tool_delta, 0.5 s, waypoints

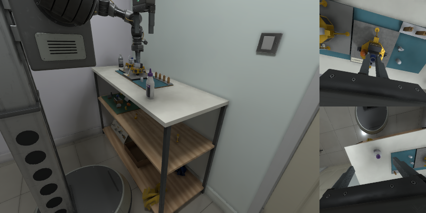R -73 -15 750, 0 100 0, -60 0 80, 110. L -166 192 1233, 1 100 1, 56 0 -83, 17. Camera 1146, 2 43 90, 100 -4 0

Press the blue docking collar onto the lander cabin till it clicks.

R497501501500500500500 L499500513500499501493
